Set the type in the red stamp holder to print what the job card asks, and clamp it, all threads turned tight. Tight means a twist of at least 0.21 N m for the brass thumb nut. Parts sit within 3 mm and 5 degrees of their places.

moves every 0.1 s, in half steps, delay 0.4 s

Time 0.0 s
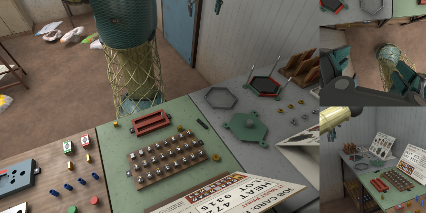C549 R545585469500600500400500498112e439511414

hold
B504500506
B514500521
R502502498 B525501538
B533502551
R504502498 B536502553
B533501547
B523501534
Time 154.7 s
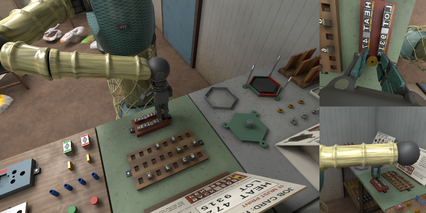C549 R491649373500600500468500595036e378557355

R500498502500400500500
R500500500500400500500e498498500
R500500500500400500500
R500498500500400502500e502500500
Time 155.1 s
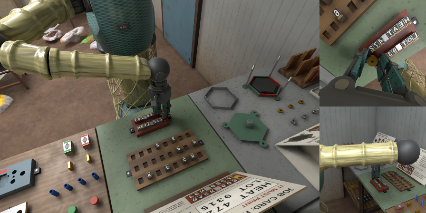C549 R491649373501600499411501546036e378556355

R502498500500400502500
R502500502500398500500
R500500500500398500500e500502500
R500500500500400500500
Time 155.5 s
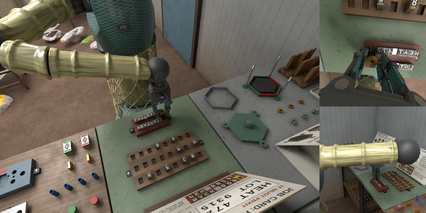C549 R491649373501600500404501471036e378555355

R500500500500412500500
R500500500500432500475
R500498500500456500500
hold
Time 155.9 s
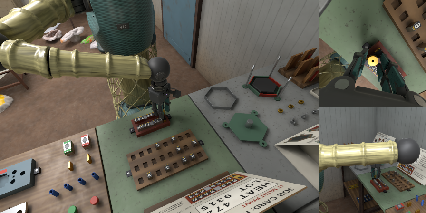C549 R491649373500600500452500412036e378555355

hold
hold
R500500502500514500500
R500500502500536500500e500504500
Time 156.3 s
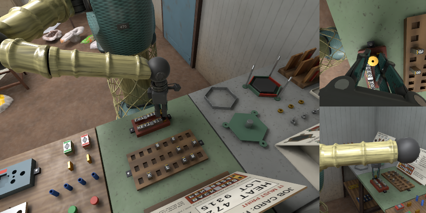C549 R492649373500600500495500400024e378554355

R500500502500564500500
R500500500500586500500e500504500
R500500500500598500500
R500500500500600500500e500504500
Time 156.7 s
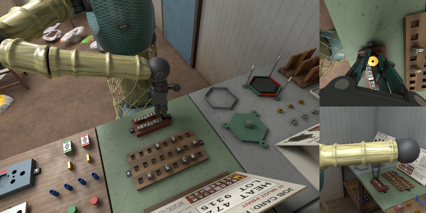C549 R492649373500600500487500401023e378554355

R500500500500600500500
R500500500500600500500e500502500
R500500500500600500500e500504500
R500500500500600500500
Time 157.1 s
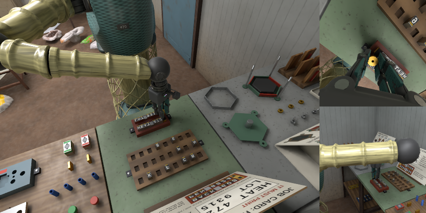C549 R492649373501600500428500430023e378555355

R500500500500600500500e500504500
R500500500498600500500
R498500500500600500500e500506500
R498500500500602500500
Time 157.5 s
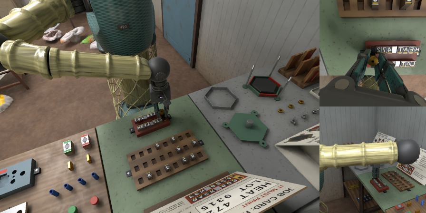C549 R492649373501600500400501500023e378555355

R498500500500602500500
R498500500500600500500e498504500
R498500502500600500500
R498500502500600500500e500506500
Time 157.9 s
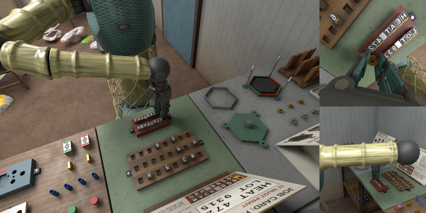C549 R492649373500600500428501570023e378556355

R498500502500600500500
R498500502500602500500e500506500
R498500502500602500500
R498500502500602500500
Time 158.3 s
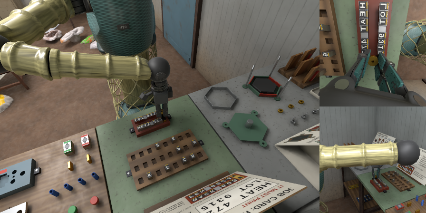C549 R492649373501600500497500600023e378557355

R498500502500600500500e500506500
R498500502500600500500
R498500502500600500500
R500500502500602500500e500506500
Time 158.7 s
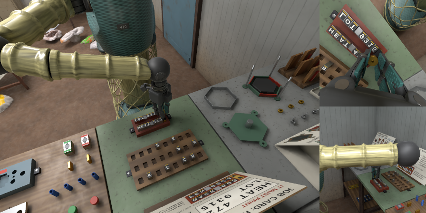C549 R492649373501600500568500574023e377558355

R500500502500602500500
R500500502500600500500
R500500502500600500500e500508500
R500500502500594500500
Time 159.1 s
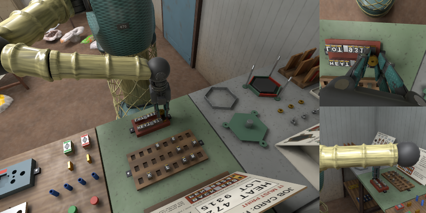C549 R492649373500600500600500506023e377558355

R500500502500576500500
R500500502500552500500
R500500502500524500500
hold
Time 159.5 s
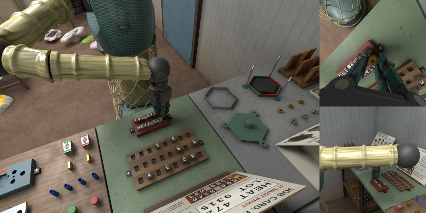C549 R492649373500600500576500435023e377559355

hold
R500500502500500500513
hold
hold
